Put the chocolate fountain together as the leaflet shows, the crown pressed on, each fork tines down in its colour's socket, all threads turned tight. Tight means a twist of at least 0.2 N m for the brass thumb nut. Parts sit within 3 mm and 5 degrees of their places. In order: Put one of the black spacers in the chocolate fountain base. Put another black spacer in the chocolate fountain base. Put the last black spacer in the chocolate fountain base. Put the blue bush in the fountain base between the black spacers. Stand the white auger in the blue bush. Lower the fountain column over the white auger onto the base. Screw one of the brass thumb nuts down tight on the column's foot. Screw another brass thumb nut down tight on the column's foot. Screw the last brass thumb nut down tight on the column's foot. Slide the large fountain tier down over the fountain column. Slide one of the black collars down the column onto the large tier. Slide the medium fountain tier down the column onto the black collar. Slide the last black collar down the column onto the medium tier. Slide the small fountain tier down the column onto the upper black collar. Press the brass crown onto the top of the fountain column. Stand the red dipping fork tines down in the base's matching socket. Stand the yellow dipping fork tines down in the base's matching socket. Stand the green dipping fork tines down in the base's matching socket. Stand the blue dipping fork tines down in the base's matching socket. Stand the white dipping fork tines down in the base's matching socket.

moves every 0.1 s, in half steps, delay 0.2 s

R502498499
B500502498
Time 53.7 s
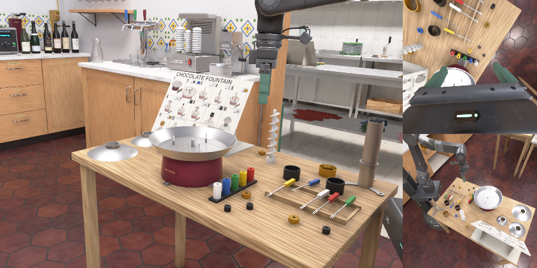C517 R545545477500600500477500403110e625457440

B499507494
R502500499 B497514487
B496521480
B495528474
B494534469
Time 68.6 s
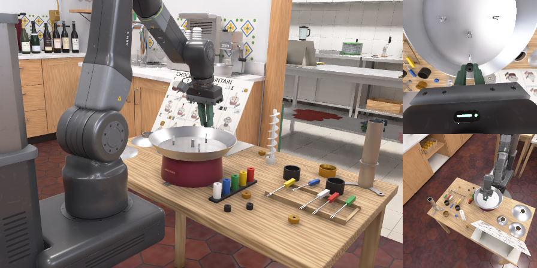C517 R511580530512598516421500562016e458458471

hold
R501498498500500500500
R501498498
hold
R500504500504500497500
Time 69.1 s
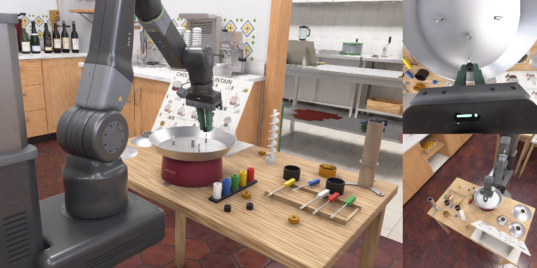C517 R510582531512598516421500561016e460459474

R502508501506500497500
R502508501505500496500
R500508500504500497500
R498510499
R499510497501500498500
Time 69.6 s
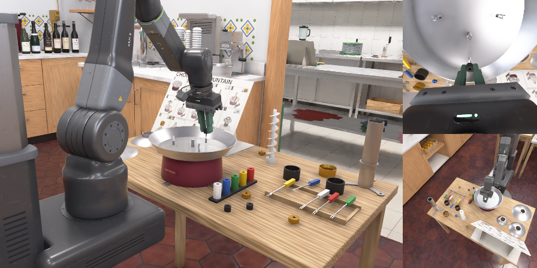C517 R511584531515597519421500561016e460459474

R497510496
R497508496
R497508496
R497510496
R497512496
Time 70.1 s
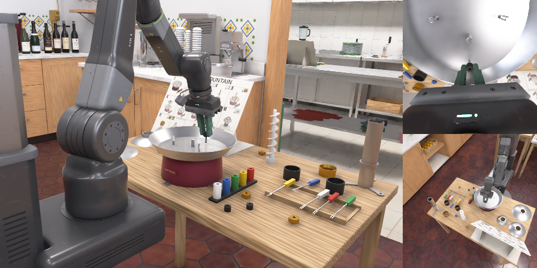C517 R511586531516597520421500561016e460459475

R497512496
R497510496499500502500
R497510496496500503500
R499510497494500506500
R498510499494500506500
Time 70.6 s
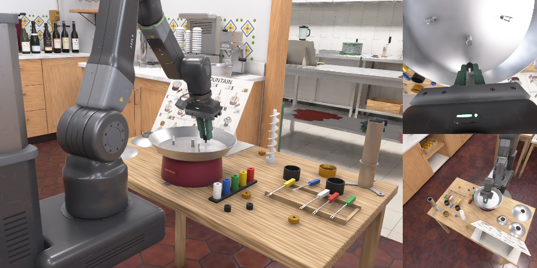C517 R511589531515597520421500561016e462460478

R500510500496500503500
R500508500497500501500
hold
hold
hold
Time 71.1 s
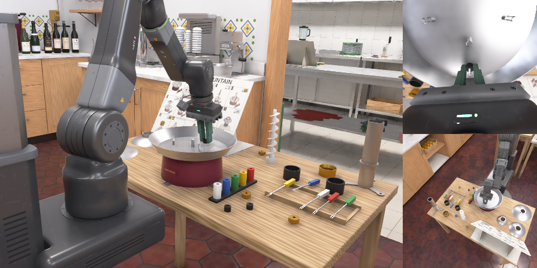C517 R511592531512598516421500561016e464462481

hold
R501502498
hold
hold
R500500500
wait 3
R499500497500500500511
hold
hold
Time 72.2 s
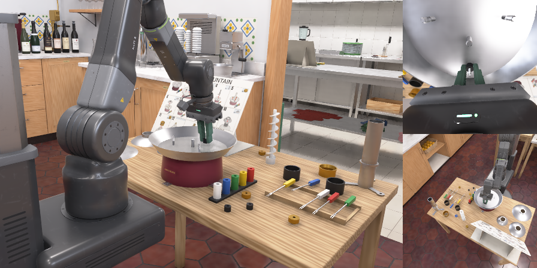C517 R511592531512598516421500561016e464462481

R500498500
R501488498
R502462496
R503442481499504502505
R510440448495514504500
